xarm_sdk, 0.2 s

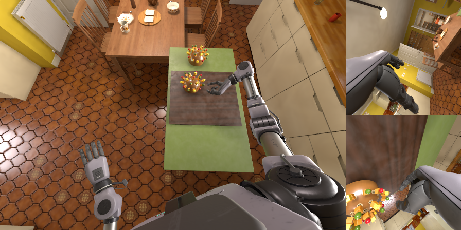R 516 -395 157, 63 68 -38, -73 35 -58, 14, tips 15 26 124, 22 67 126, 5 43 74, -11 40 66, -27 37 59. L 331 315 261, 68 42 -61, -73 29 -62, 96, tips 15 12 123, 26 -105 124, 5 -106 125, -16 -106 122, -40 -102 103. Base. Camera 209 -19 840, 29 -11 -95, -35 -94 0
right.set_servo_cartesian([516.4, -395.1, 156.6, -122.9, 45.9, -67.4])
right.set_gripper_position(126)
right.move_thumb(15.0, 25.9, 124.3)
right.move_index(22.3, 67.1, 125.8)
right.move_middle(5.0, 43.1, 73.6)
right.move_ring(-11.3, 40.0, 65.6)
right.move_little(-27.0, 37.5, 59.3)
left.set_servo_cartesian([330.9, 314.5, 260.6, -134.3, 29.9, -84.4])
left.set_gripper_position(850)
left.move_thumb(15.0, 12.0, 123.1)
left.move_index(25.9, -105.4, 124.4)
left.move_middle(5.0, -106.2, 125.3)
left.move_ring(-16.1, -106.3, 121.7)
left.move_little(-39.7, -102.0, 103.2)
base.move(0.0, 0.0, 0.0)

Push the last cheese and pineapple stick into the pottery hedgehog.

right.set_servo_cartesian([512.1, -400.9, 165.6, -122.9, 45.9, -67.4])
right.set_gripper_position(125)
right.move_thumb(15.4, 25.6, 124.3)
right.move_index(22.0, 67.5, 126.0)
right.move_middle(5.0, 43.2, 73.2)
right.move_ring(-11.4, 40.0, 65.8)
right.move_little(-27.0, 37.5, 59.5)
left.set_servo_cartesian([330.8, 314.8, 260.6, -134.3, 29.9, -84.4])
base.move(-0.1, -0.1, 0.0)
